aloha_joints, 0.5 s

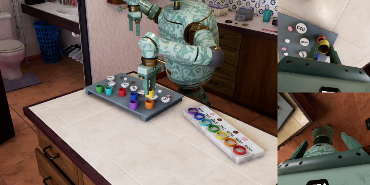R joints 138 33 -87 124 -91 111 -123, 354 -97 225, 0 0 -100, 0 -100 0, 110. L joints 96 76 -66 91 138 -134 8, 491 493 126, 0 -1 -100, 84 55 0, 35. Torso joints 203. Base. Camera 931 1592 701, -30 -84 -44, -94 34 -1
[1.682, 1.320, -1.151, 1.593, 2.414, -2.343, 0.144, 0.32, 2.405, 0.571, -1.525, 2.172, -1.592, 1.931, -2.150, 1.00, 0.203, 0.000, 0.000, 0.000]

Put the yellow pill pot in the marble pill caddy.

[1.591, 1.549, -1.101, 1.493, 2.369, -2.268, -0.227, 0.31, 2.404, 0.569, -1.526, 2.171, -1.594, 1.931, -2.151, 1.00, 0.203, 0.000, 0.000, 0.000]
